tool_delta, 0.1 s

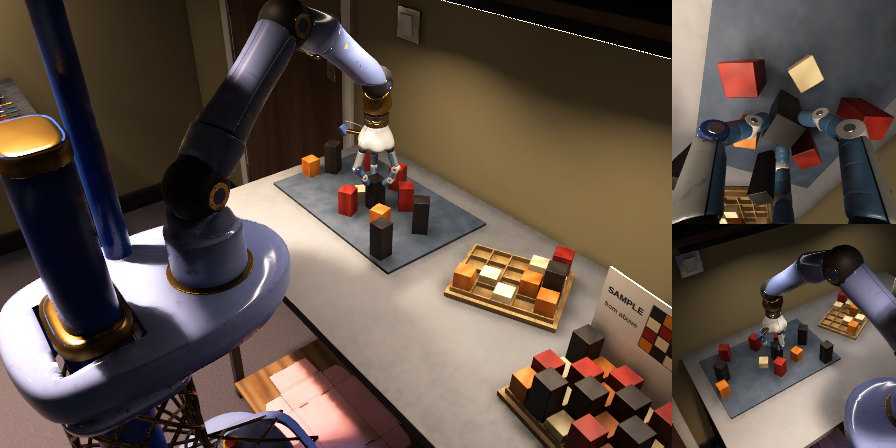R 84 719 1244, 0 100 -1, 86 0 51, 37, tips 0 -25 145, 25 12 146, -25 12 146. Base. Camera 817, -1 57 82, 100 2 0

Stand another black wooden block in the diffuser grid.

R498500475500500500485t500506498i487494495m513494495 B500500500
